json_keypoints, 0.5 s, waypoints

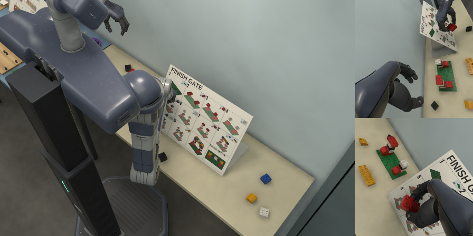R 304 -46 169, -18 -3 -98, 84 51 -17, 26, tips 15 27 124, 23 68 125, 7 68 125, -10 42 56, -22 41 51. L 406 319 311, 0 0 -100, -50 87 0, 42, tips 15 -18 125, 24 -75 125, 6 -75 125, -10 -41 66, -21 -39 59. Base. Camera -324 -727 1328, 44 41 -80, 68 -73 -1
{"right": {"points": [325.3, -42.0, 287.2, 284.9, -57.3, 173.0, 323.3, -34.1, 165.3], "thumb": [15.4, 27.1, 124.0], "index": [23.1, 67.7, 125.0], "middle": [7.0, 67.6, 125.2], "ring": [-10.0, 42.3, 56.2], "little": [-21.7, 41.5, 51.4]}, "left": {"points": [405.8, 319.2, 431.1, 390.6, 346.0, 311.1, 421.2, 292.5, 311.1], "thumb": [15.5, -18.4, 124.8], "index": [24.1, -75.4, 125.4], "middle": [6.3, -74.9, 125.4], "ring": [-10.0, -40.6, 65.8], "little": [-21.4, -38.7, 59.1]}, "base": [0.0, 0.0, 0.000]}

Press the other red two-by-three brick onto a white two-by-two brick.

{"right": {"points": [361.6, 86.2, 274.4, 336.8, 84.3, 156.0, 366.7, 91.6, 153.7], "thumb": [18.1, 57.6, 111.6], "index": [21.5, 53.2, 120.7], "middle": [6.0, 51.4, 119.0], "ring": [-10.4, 41.8, 56.7], "little": [-21.0, 40.6, 52.1]}, "left": {"points": [405.6, 319.2, 431.1, 390.2, 346.3, 311.1, 421.1, 292.3, 311.1], "thumb": [15.4, -18.5, 124.8], "index": [24.0, -75.7, 125.4], "middle": [6.2, -75.5, 125.4], "ring": [-10.1, -40.3, 65.1], "little": [-20.6, -38.8, 59.0]}}
